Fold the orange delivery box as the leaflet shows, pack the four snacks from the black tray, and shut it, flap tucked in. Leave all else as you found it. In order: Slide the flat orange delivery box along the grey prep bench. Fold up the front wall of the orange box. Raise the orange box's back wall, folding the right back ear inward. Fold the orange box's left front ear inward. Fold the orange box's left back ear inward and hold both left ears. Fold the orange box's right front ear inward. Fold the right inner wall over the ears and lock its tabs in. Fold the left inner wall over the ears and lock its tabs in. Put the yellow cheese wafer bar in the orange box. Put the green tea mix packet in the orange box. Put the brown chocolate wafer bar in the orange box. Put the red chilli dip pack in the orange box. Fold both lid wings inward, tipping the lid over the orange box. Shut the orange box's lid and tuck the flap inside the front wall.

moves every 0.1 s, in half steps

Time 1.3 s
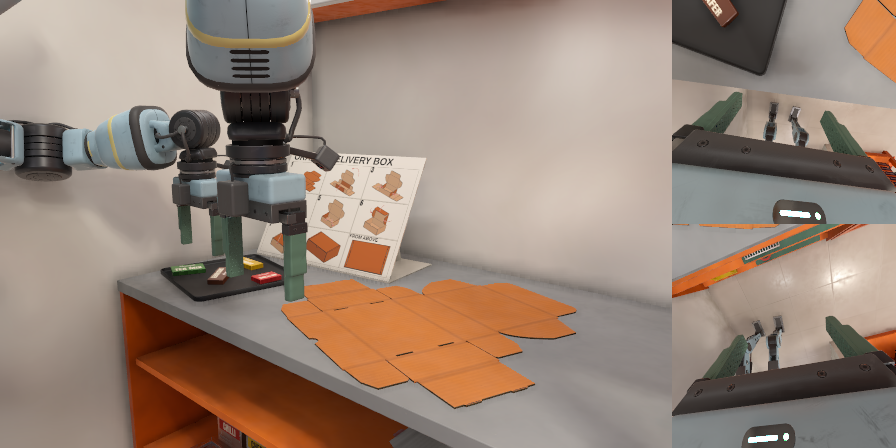C511 R476544397500600500565500424110e477450329 L437556491501600500566500425110e362512504

hold
B501499500
B503495500
B506489501
B509484502
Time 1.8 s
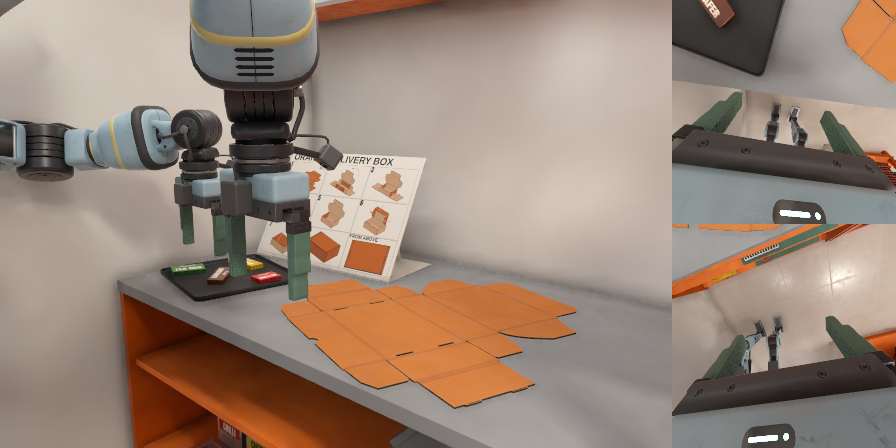C511 R478544396500600500565500424110e479450329 L439555491501600500566500425110e364512503

B512479502
B514475502
B516471502
B518468502
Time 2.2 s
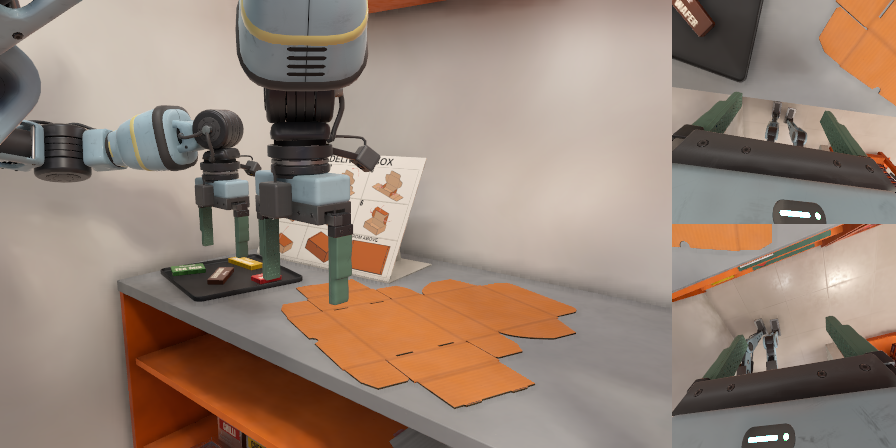C511 R490544393500600500566500425110e491450325 L450556487501600500567500426110e375512499

B519466502
B520465503
B520465503
B520464503
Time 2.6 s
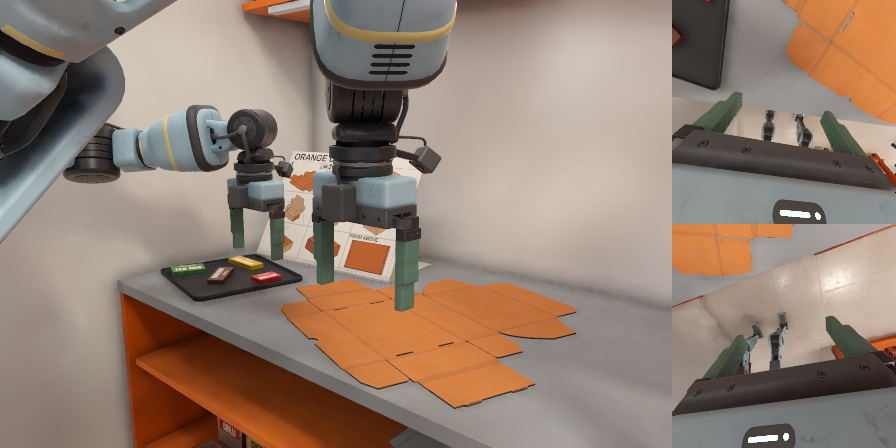C511 R507544388500600500566500425110e508450321 L466556482501600500567500426110e390512494

B519465503
B518467503
B517469502
B516472502
